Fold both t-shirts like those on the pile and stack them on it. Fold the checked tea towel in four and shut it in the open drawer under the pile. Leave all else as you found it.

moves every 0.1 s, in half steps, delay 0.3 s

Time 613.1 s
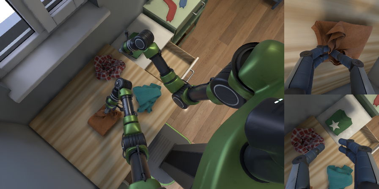C574 R487728382495591542596492528035t500473646i512526646m488526647e560712305 L456776301477594477439467428000t500506641i512492644m488492644e497704245

R494504480488508503500
hold
L501498497
hold
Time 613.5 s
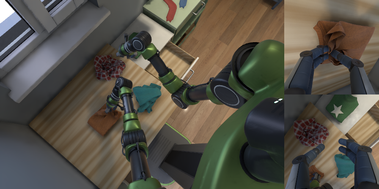C574 R484731374496597526599500517035t500473646i512526646m488526647e559712305 L457778302477594475440466428000t500506641i512492644m488492644e497702249

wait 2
L504502502504500500500
L509504506507500500500t500485492
L511504510509500499500t500493497i500507497m500507497
L510502508508500497500t500508502i500493501m500493501
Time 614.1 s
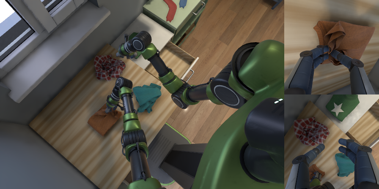C574 R484731373496597525599500516035t500473646i512526646m488526647e559712305 L457778302477594475440466428000t500506641i512492644m488492644e497702249

L508500505t500520504i500483502m500483502
L507498503505500497500t500522504i500482502m500482502
L507498503506502499500t500517503i500486502m500486502
L507498503506502499500t500507501i500494501m500494501
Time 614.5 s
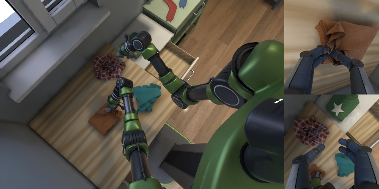C574 R484731373495597525599500516035t500473646i512526646m488526647e559712305 L458779303478595479440469426000t500506641i512491644m488492645e497703248

L506498506506500499500t500501500m500498500
L506496506506500499500t500499500
L506496506506500499500
R501498497 L508498505506500499500
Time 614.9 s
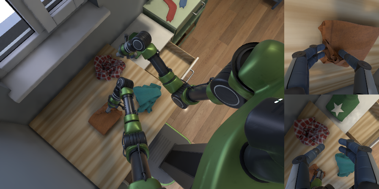C574 R484731373496597525599500516035t500473646i512526646m488526647e559712305 L459779304479596482439473426036t500527645i512475647m488475647e498703247

L507498503505500497500
L508498505505500497500
L507498507506502499500
L512498511506502499500
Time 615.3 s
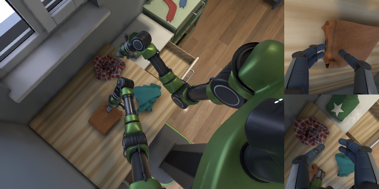C574 R484731373495597525599500516035t500473646i512526646m488526647e559712305 L461779306480597485439476425035t500527645i512474647m488474647e498704246

L513500513506502499500
L516500514506502499500
L514500515507502500500
L516500514507502500500
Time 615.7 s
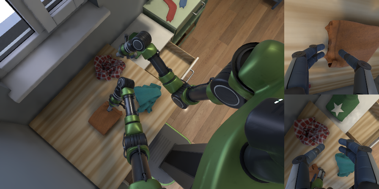C574 R484731373495597525599500516035t500473646i512526646m488526647e559712305 L462779308481598489438479424035t500526645i512474647m488474647e499704245

L515500512507502500500
L515500512506504499500
L514500515506504499500
L514498515506502499500
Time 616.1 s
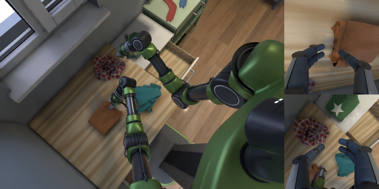C574 R484731373495597525599500516035t500473646i512526646m488526647e559712305 L464779310481598492437482424035t500526645i512474647m488474647e500704246

L514498515507502500500
L513500513507502500500
L510500508
hold
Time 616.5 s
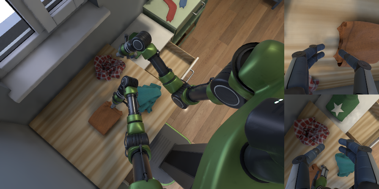C574 R484731373495597525599500516035t500473646i512526646m488526647e559712305 L467779314482598497435485425035t500526645i512474647m488474647e500704246

hold
hold
hold
hold
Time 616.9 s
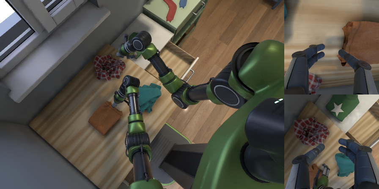C574 R484731373495597525599500516035t500473646i512526646m488526647e559712305 L469779316482598500435488425035t500526645i512474647m488474647e501704246

hold
L500498496
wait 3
L503480501504502502500
L504460502507504503500
L505446497510506505500
L503442486510508505500
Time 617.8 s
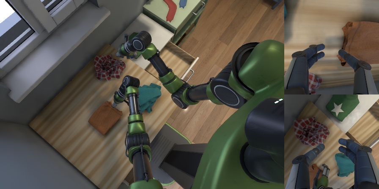C574 R484731373495597525599500516035t500473646i512526646m488526647e559712305 L469779315482598500435488425035t500526645i512474647m488474647e501704246

L499444468505514504500
L495444454501518502500
L491446437498522501500
L489448426498524501500
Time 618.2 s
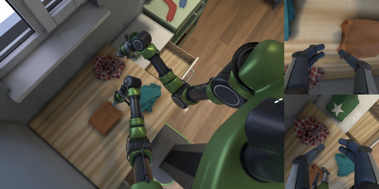C574 R484731373495597525599500516035t500473646i512526646m488526647e559712305 L469770315479598506432490427035t500526645i512474647m488474647e502707240

L488448420498524501500
L488448420497524499500
L488448420497524499500
L488448420497524499500
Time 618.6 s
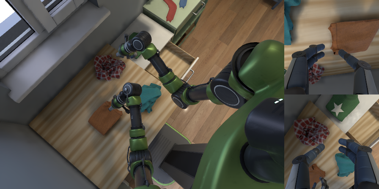C574 R484731373495597525599500516035t500473646i512526646m488526647e559712305 L468761305480598508423489437035t500526645i512474647m488474647e503711227

L488448420498524501500
L489448422498524501500
L489448422498524501500
L490450424498522501500
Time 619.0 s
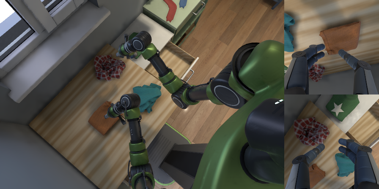C574 R484731373495597525599500516035t500473646i512526646m488526647e559712305 L465751291482598510414489449035t500526645i512474647m488474647e505714212

L493464448498516501500
L497482473
hold
hold
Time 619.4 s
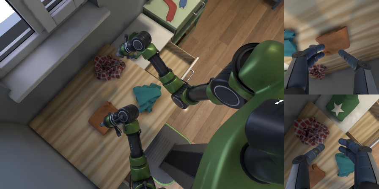C574 R484731373495597525599500516035t500473646i512526646m488526647e559712305 L463743278483598512408489462035t500526645i512474647m488474647e507715198

hold
hold
hold
hold
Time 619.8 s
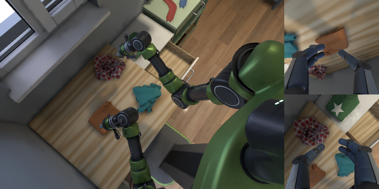C574 R484731373496597525599500516035t500473646i512526646m488526647e559712306 L463741276483598512407488464035t500526645i512474647m488474647e508714195

hold
L502500499
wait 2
R487494468498488501500 L487492472500504500500
R470492436497476502500 L473484446497510499500
R458488413495466503500 L463478426497512499500
R455488405495464503500 L458476422497514499500
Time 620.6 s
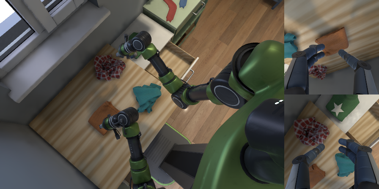C574 R484731373495597525599500516035t500473646i512526646m488526647e559712306 L463742276483598512407488464035t500526645i512474647m488474647e508714195

R455488405492464503500 L458476422496514500500
R454490408492462503500 L459476424496514500500
R454488411492462503500 L461476426497514502500
R455488410493462504500 L461476426497514502500
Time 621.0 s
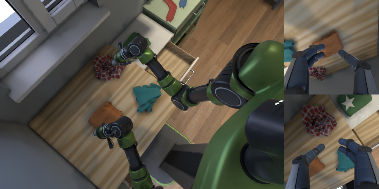C574 R476729359490597521594503535035t500473646i512526646m488526647e558712303 L456738264485598511405489471035t500526645i512474647m488474647e512713188

R457492409493464504500 L463478429497514502500
R457496409492466503500 L466480434496514500500
R456504407494474499500 L470484445496512500500
R454512408494482494500 L475488457498512501500
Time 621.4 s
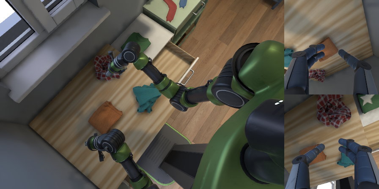C574 R468728343484598514583506555035t500473646i512526646m488526647e556712302 L449734251486598510403488480035t500526645i512474647m488474647e519712183

R456520407497490492500 L480492468498512501500
R458524406496492490500 L485494472498512501500
R458524406496492490500 L488494477498512501500
R458526406496492490500 L488494477498510501500
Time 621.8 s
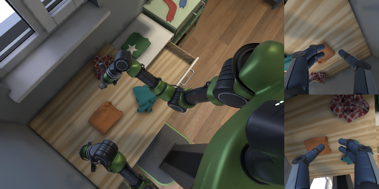C574 R460729327484598508574507567035t500473646i512526646m488526647e553712300 L443732242486599510401488488035t500526645i512474647m488474647e526711183

R459526408496494490500 L488494477497510499500
R459528408499494491500 L486494478496510500500
R459526408499494491500 L486496478496512500500
R458528406496492490500 L488496477498512501500
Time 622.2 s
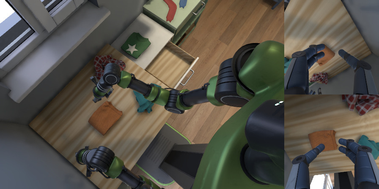C574 R453733313489599506571503570035t500473646i512526646m488526647e548711298 L441731238487599510401487494035t500526645i512474647m488474647e529710185

R458526406496492490500 L488494477498512501500
R459528405496492490500 L488494477498510501500
R460526407497492492500 L487494480497510499500
R461524411497494492500 L488496481497510499500
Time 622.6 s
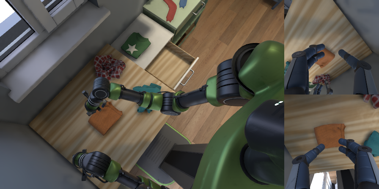C574 R444739294496600504568499573035t500473646i512526646m488526647e541709294 L438730234488599509401487502035t500526645i512474647m488474647e531710188

R473516439499496494500 L493496485
L497498492500504500500
hold
hold
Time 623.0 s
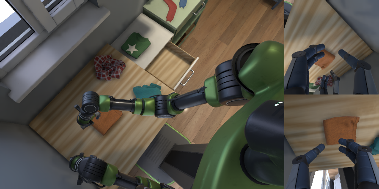C574 R436744278502600503565496576035t500473646i512526646m488526647e533705290 L435729230488599508401488509035t500526645i512474647m488474647e531711191

hold
L503498501
hold
L503498501
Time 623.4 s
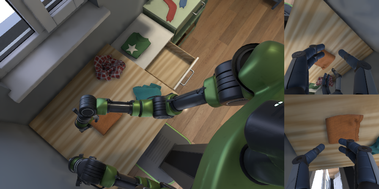C574 R436744276503600503565496576035t500473646i512526646m488526647e530704289 L435729230489599508401488510035t500526645i512474647m488474647e531711192

R502500503 L504498502
hold
hold
hold
hold
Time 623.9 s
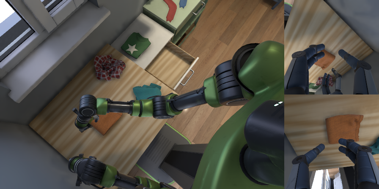C574 R435744276503600503565496576035t500473646i512526646m488526647e530704289 L435729230489599508401488510035t500526645i512474647m488474647e531711191

R502502499 L503502501
R502514499e500514500 L503514501e500514500
R503530501e500532500 L503530501e498532501
R503548501e500548500 L504548500e500546500
R503560501e503554501 L502560499e503552498
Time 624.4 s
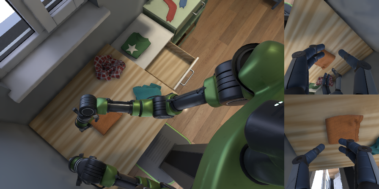C574 R435745277503600503565496576035t500473646i512526646m488526647e530704289 L435730230489599508401488510035t500526645i512474647m488474647e531711191

R503562501e503554501 L502562499e503552498
R504558500e503554501 L502558499e502552499
R504550500e500552500 L504550500e500552500
R503548501e500552500 L503550501e497552499
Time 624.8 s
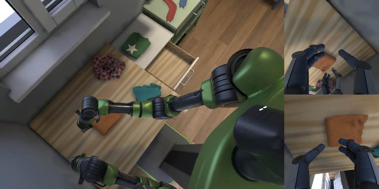C574 R435752277503600503565496576035t500473646i512526646m488526647e531711289 L435737230489599508401488510035t500526645i512474647m488474647e532717191

R502548499e498550501 L503548501e497552499
R502546499e498550501 L503546501e496552500
R502538499e497550499 L503536501e492554503
R503522501e498536501 L503522501e492538503
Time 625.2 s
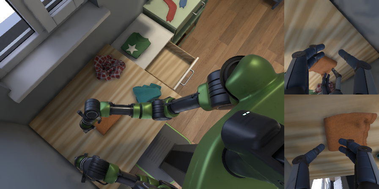C574 R436763277503600503565496576035t500473646i512526646m488526647e531720289 L435748230489599508401488510035t500526645i512474647m488474647e532726191

hold
hold
hold
hold
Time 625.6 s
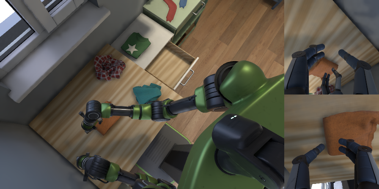C574 R436769276503600503565496576035t500473646i512526646m488526647e531728289 L435754230489599508401488510035t500526645i512474647m488474647e532735191

R502516499
R502532499
R503544498498498501500
R503544498
R504538500
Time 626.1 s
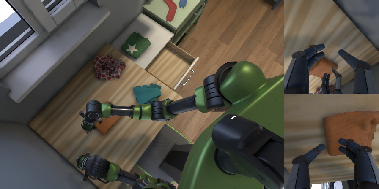C574 R436769276503600503565496576035t500473646i512526646m488526647e531729289 L435754230489599508401488510035t500526645i512474647m488474647e531736191

R504530500
R503524501
R502520499
R502514499
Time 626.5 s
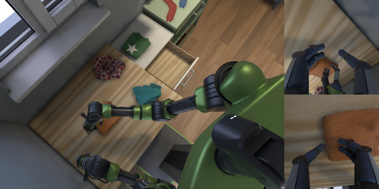C574 R436777276502600502564497577035t500473646i512526646m488526647e532729289 L435754230489599508401488510035t500526645i512474647m488474647e531736191

hold
hold
hold
Ri500500501
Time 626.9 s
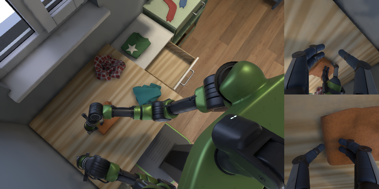C574 R436781276502600502564497577035t500473646i512526646m488526647e532730289 L435754230489599508401488510035t500526645i512474647m488474647e531736191

Rm500501500
R503502501
hold
R503504501
hold
R501504502
hold
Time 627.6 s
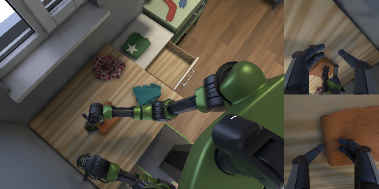C574 R436782276502600502564497577035t500473646i512526647m488526647e532730289 L435754230489599508401488510035t500526645i512474647m488474647e531736191

R503504501
hold
R502504499i500500499
hold
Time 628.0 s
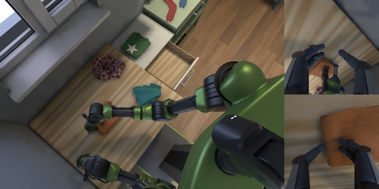C574 R436783276502600502564497577035t500473646i512526647m488526646e532730289 L435754230489599508401488510035t500526645i512474647m488474647e531736191

R503504501i500501500
R503504501i500501500
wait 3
R503504501502500499500i500501501m500502501
R502506499507500496500
R502508499510500494500
R501508497512500490500
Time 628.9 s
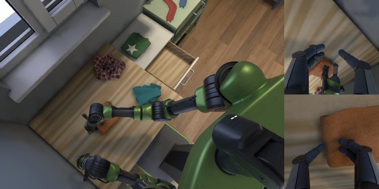C574 R436783276502600502564497577035t500473646i512526646m488526646e532730289 L435754230489599508401488510035t500526645i512474647m488474647e531736191

R502508499512500490500
R502508499514500489500
R503506501511500491500
hold
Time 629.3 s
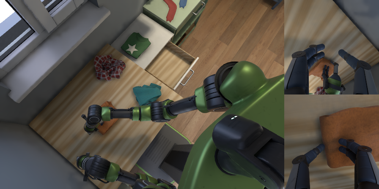C574 R436784276506600507564490576035t500473646i512526646m488526646e530728288 L435754230489599508401488510035t500526645i512474647m488474647e531736191

R503504501i500501501
Rt500499500
hold
R506506501i500500501
